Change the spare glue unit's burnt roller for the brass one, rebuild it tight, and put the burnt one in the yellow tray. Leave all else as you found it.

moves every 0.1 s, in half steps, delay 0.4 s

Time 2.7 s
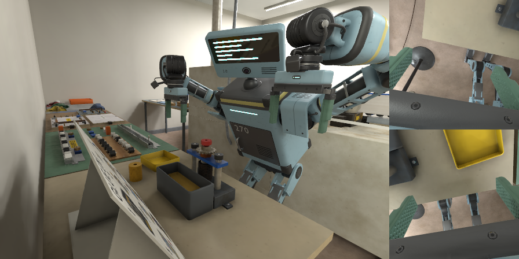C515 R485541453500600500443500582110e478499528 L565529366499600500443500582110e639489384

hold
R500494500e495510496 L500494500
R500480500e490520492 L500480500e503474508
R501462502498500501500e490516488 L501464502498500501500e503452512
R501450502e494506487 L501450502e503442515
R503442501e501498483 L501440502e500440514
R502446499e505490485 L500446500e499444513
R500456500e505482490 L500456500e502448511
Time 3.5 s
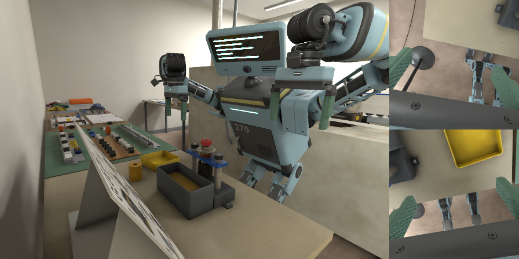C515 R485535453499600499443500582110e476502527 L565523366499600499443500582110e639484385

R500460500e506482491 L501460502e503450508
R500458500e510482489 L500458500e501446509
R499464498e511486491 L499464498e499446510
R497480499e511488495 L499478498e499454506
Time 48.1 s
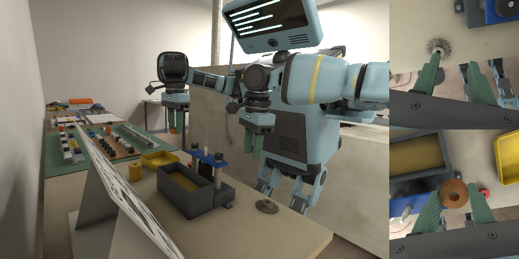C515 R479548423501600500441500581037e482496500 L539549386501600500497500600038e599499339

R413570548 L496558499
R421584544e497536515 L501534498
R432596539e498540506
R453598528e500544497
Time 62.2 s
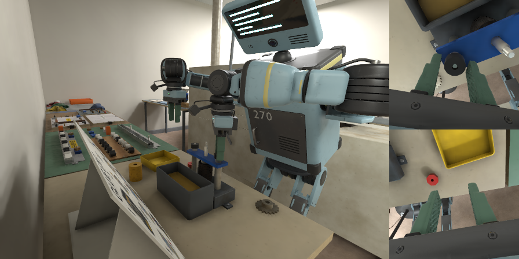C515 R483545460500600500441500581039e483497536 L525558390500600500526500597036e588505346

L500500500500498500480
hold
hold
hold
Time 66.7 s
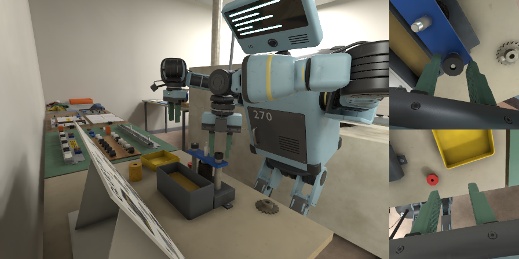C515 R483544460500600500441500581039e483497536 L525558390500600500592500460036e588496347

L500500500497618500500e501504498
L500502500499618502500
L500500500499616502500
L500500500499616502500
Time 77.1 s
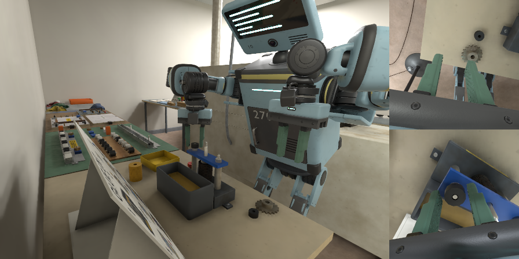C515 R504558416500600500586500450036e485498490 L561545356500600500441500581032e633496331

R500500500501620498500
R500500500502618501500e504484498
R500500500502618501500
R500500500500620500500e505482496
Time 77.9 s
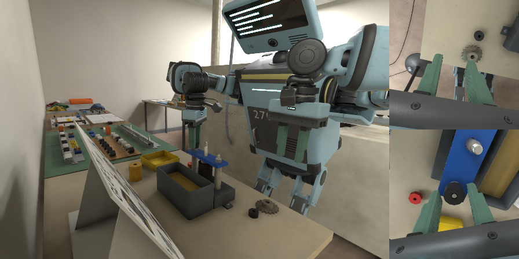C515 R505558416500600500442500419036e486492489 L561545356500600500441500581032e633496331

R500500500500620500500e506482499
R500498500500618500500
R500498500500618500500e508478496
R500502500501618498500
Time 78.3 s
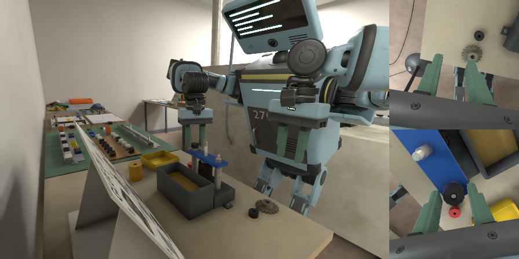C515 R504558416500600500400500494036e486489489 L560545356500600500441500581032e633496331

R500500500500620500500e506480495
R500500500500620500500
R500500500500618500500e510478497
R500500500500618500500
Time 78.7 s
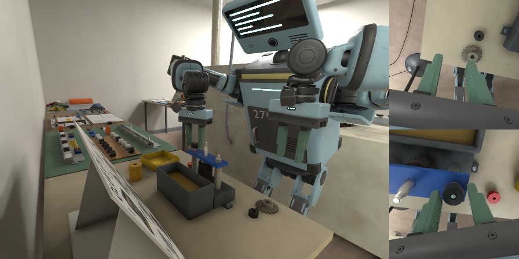C515 R505558416500600500432500573036e488485489 L561545356500600500441500581032e633496331

R500498500500618500500e514472495
R500502500500620500500
R500500500500616500500
R500498500500580500500e510482497
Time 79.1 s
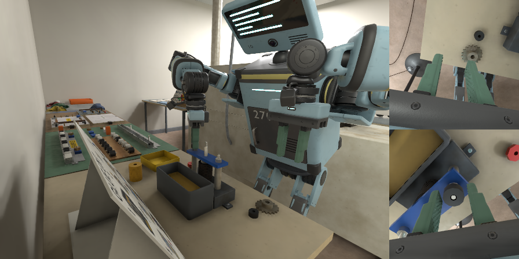C515 R505558416500600500525500597036e490481488 L561545356500600500441500581032e633496331

hold
R500500500500506500500
hold
R500500500500500500480
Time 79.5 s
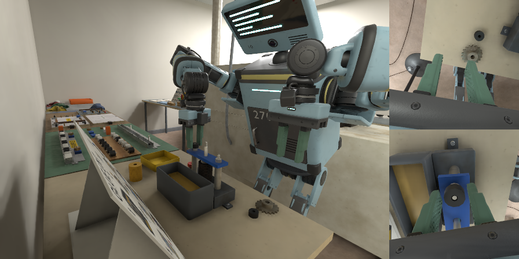C515 R505558416500600500583500555036e492476487 L561545356500600500441500581032e633496331

hold
hold
hold
R500500500500496500500
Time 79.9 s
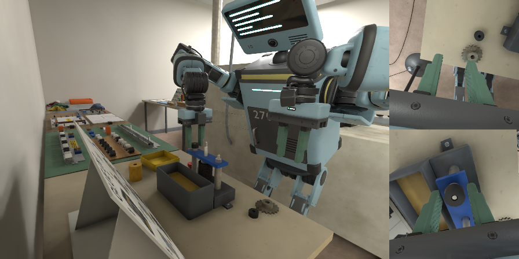C515 R505558416500600500587500550036e493476487 L561545356500600500441500581032e633496331

R500500500500460500500
R500500500500414500500e490518503
R500500500500388500500
R500500500500382500500e488522506
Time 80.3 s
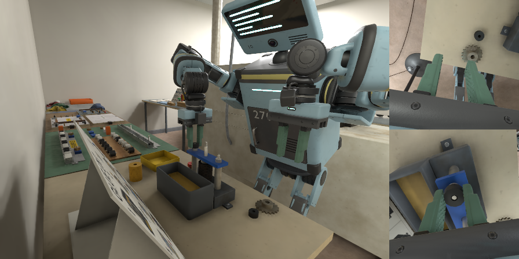C515 R505558416500600500586500550025e492476487 L561545356500600500441500581032e633496331

R500500500500380500500
R500500500500380500500e491518506
R502500501498380499500
R502500501498382499500
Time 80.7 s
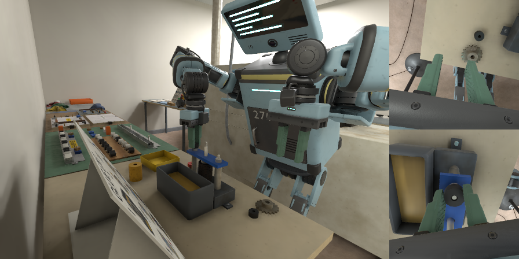C515 R504558416500600500540500592025e490480488 L560545356500600500441500581032e633496331

R500500503498382499500e492520504
R500498503498380499500
R500498503500380500500e494514505
R500498503500382500500
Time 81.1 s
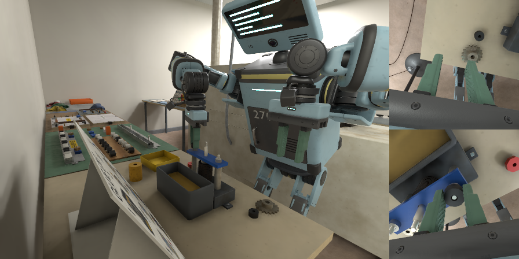C515 R504558416500600500454500589025e488485489 L561545355500600500441500581032e633496331

R500498503498382499500e494516505
R499498504498380499500
R498498503500380500500e495516504
R498498503500382500500
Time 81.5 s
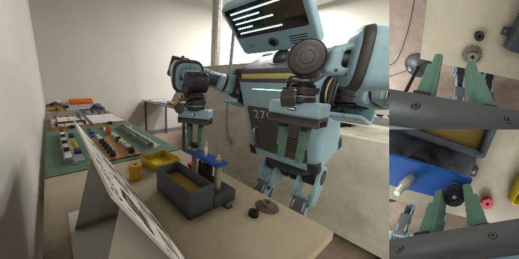C515 R505558415500600500400500510025e487489489 L561545356500600500441500581032e633496331

R498498503500382500500e497512500
R498498503500380500500
R496498502500380500500e498506503
R496498502500382500500
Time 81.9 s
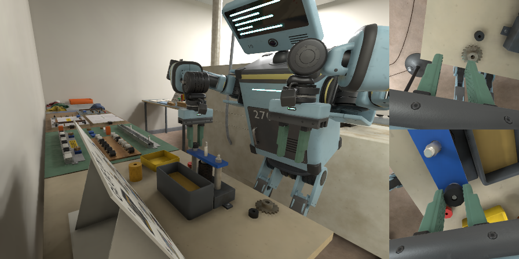C515 R505558416500600500429500429025e485493490 L561545356500600500441500581032e633496331

R496498502500382500500
R496498502500382500500e498508503
R497498500500382500500
R497498500499380502500e499506502
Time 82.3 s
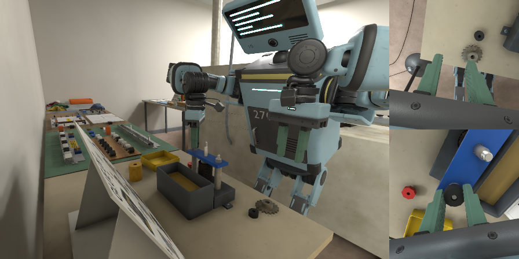C515 R505558416500600500500500400025e485495490 L561545356500600500441500581032e633496331

R497498500499380502500
R497498500498384499511e498508503
R498498499498420499500
hold
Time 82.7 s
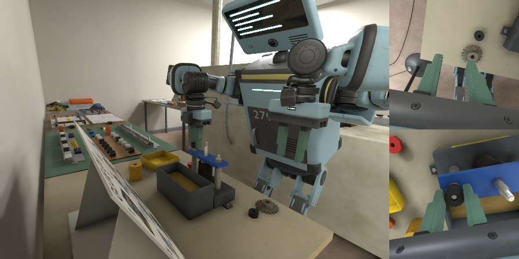C515 R505558416500600500577500436025e485498490 L561545356500600500441500581032e633496331

R500502500500494500500
R500502500500502500500
R500500500500540500500
R500500500500588500500e502488501
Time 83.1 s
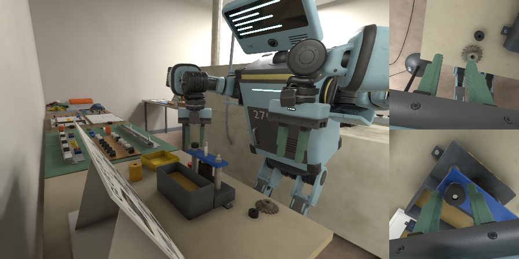C515 R504557416500600500600500499036e484499490 L560545356500600500441500581032e633496331

R500500500500612500500
R500500500502618501500
R500500500502620501500e502490497
R500498500500620500500
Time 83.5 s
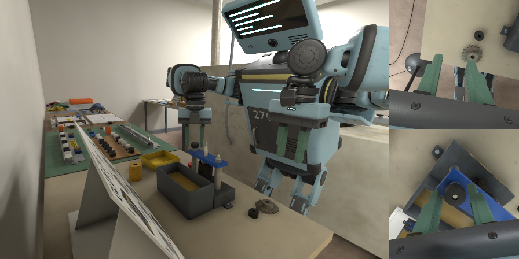C515 R504557416500600500595500469036e484498490 L561545356500600500441500581032e633496331

R502500501500620500500e503486500
R500500500500618500500
R500500500500618500500e504484498
R500500500501620498500
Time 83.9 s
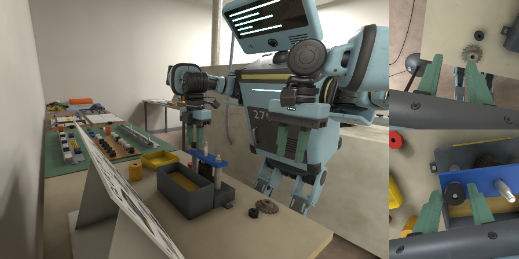C515 R504557416500600500537500407036e485496490 L561545356500600500441500581032e633496331

R500498500500620500500
R500500500500618500500e504486498
R500500500500618500500
R500500500500618500500e505484496
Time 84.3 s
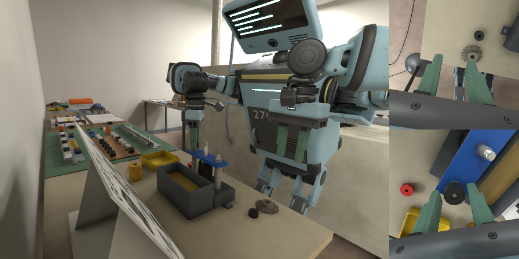C515 R505557416500600500451500413036e485493490 L561545356500600500441500581032e633496331

R500500500501620498500
R500498500501620498500e507478497
R500500500500618500500
R500500500502618501500
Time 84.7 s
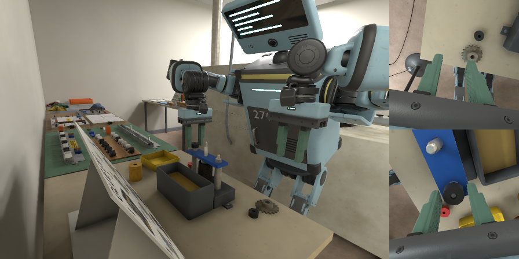C515 R505557416500600500404500472036e486490490 L561545356500600500441500581032e633496331

R502502501500620500500e507480497
R500500500500620500500
R500498500500618500500
R500500500500618500500e510478497
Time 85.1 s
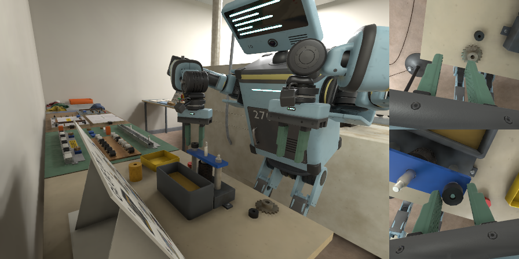C515 R505557416500600500417500556036e487487489 L561545356500600500441500581032e633496331

R500500500500620500500
R500500500500620500500e512476494
R500502500500618500500
R500498500500616500500e516472492
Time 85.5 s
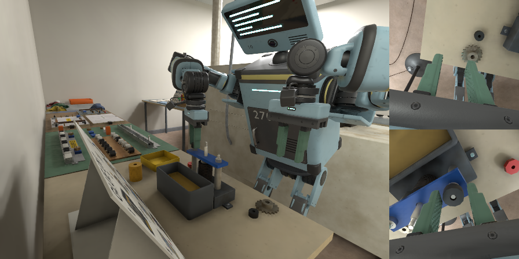C515 R505557416500600500492500600036e489482488 L561545356500600500441500581032e633496331

R500500500500580500500
R500498500500532500500
R500500500
hold
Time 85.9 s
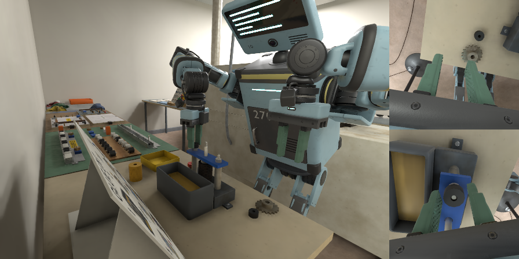C515 R505558416500600500579500562036e492477487 L561545356500600500441500581032e633496331

R500500500500500500480
hold
hold
hold
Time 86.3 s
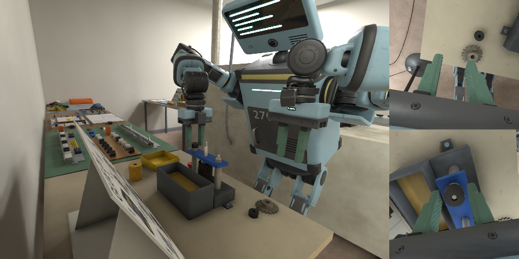C515 R505557416500600500587500550036e493476487 L561545356500600500441500581032e633496331

R500500500500496500500
R500500500500460500500
R500500500500414500500
R500500500500388500500e489520505
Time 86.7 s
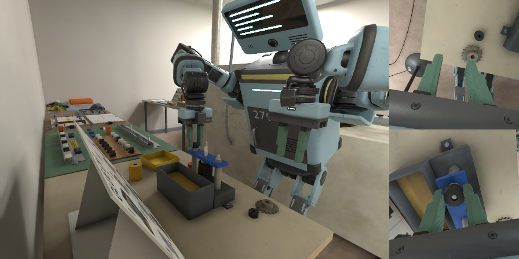C515 R505557416500600500587500549026e492476487 L561545356500600500441500581032e633496331

R500500500498382499500
R500500500498380499500
R502500501500380500500e489522505
R502500501500380500500
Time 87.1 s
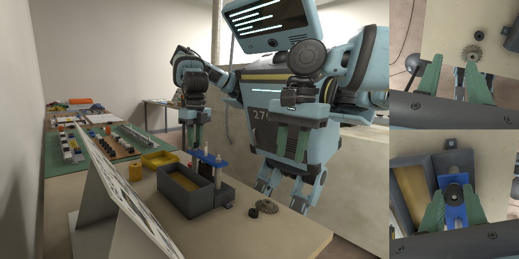C515 R505557416500600500559500581026e491479488 L560545356500600500441500581032e633496331

R502500501500380500500e493516503
R500500503500382500500
R500500503500382500500e493516507
R500500503500380500500
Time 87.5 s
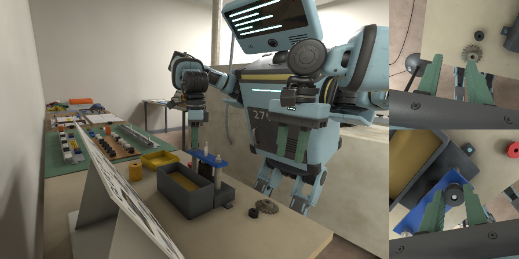C515 R504557416500600500475500597026e488484489 L560545356500600500441500581032e633496331

R500500503500380500500e495514504
R499500504500380500500
R499498504501382498500
R498498503501382498500e496514502
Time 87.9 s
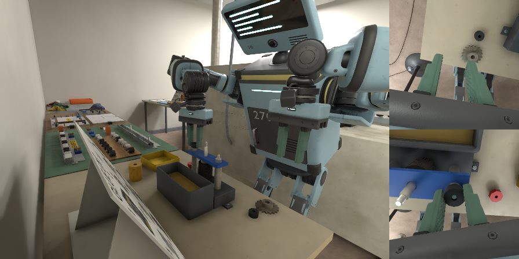C515 R505557415500600500409500542026e487488489 L561545355500600500441500581032e633496331

R498500503500380500500
R499500502499380502500e497510500
R499500502500382500500
R499498502500382500500e497512500
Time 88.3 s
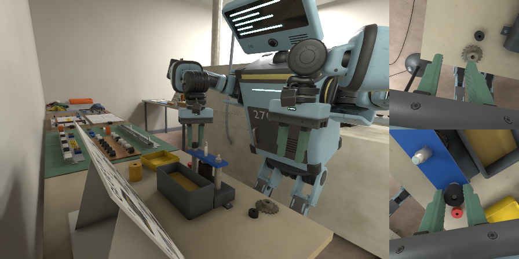C515 R505557416500600500410500456025e486492489 L561545355500600500441500581032e633496331

R499498502499380502500
R499498502498380499500e498508503
R497498500498382499500
R497498500497382500500
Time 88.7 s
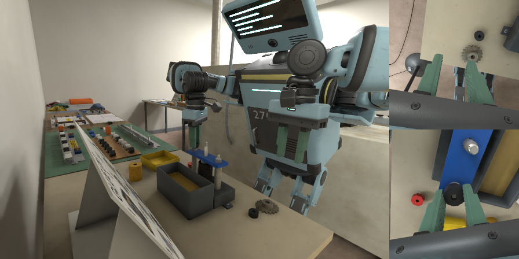C515 R505557416500600500477500403025e485495489 L561545356500600500441500581032e633496331

R497498500497380500500e498508503
R497498500498380499500
R497498500498384499511e499504502
R499498502498422499500
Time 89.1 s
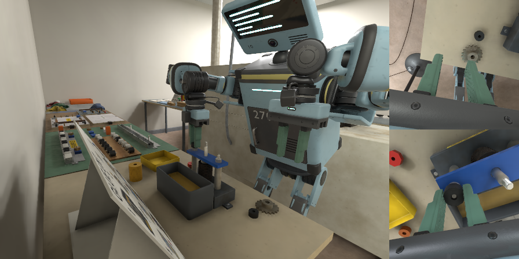C515 R505557416500600501561500421025e485498490 L561545356500600500441500581032e633496331

R499498502498468499500
R500502500
R501502498500502500500
R501500498500538500500
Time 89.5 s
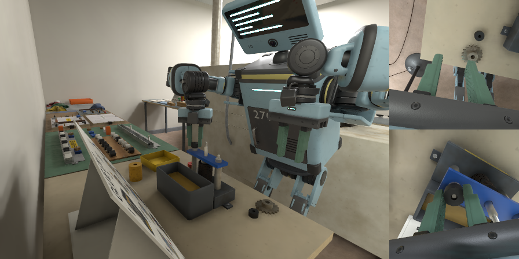C515 R505557416500600501600500493033e484498490 L561545356500600500441500581032e633496331

R501500498500584500500
R500500500500610500500e502490501
R500500500500614500500
R500500500500614500500e503484500
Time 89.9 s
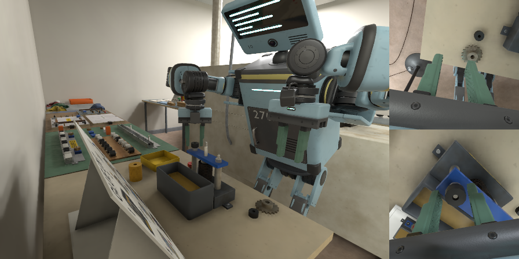C515 R505557416500600500600500496036e484499490 L561545356500600500441500581032e633496331

R500502500500616500500
R500498500500616500500
R500498500502616501500e503486500
R500500500502614501500
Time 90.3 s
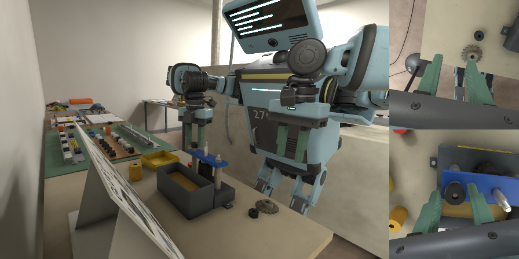C515 R505557416500600500559500419036e485497490 L561545356500600500441500581032e633496331

R500500500500614500500
R500500500500616500500e503488500
R500500500501616498500
R500500500500614500500e504480501
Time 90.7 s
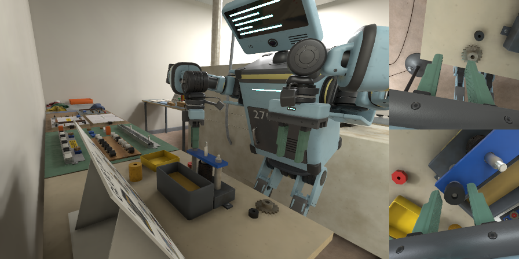C515 R504557416500600500488500401036e485494490 L560545356500600500441500581032e633496331

R500500500500614500500
R500498500500616500500
R500500500500616500500e504484501
R500502500500614500500
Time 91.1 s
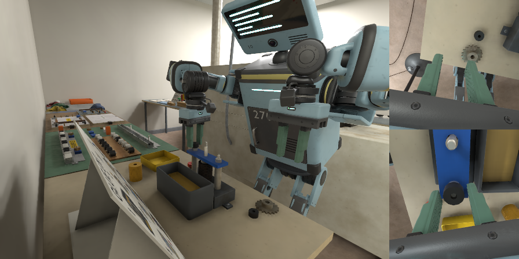C515 R505557416500600500417500444036e486491490 L561545356500600500441500581032e633496331

R500500500500614500500e507480497
R500500500501616498500
R500498500500616500500e507480497
R500500500500614500500
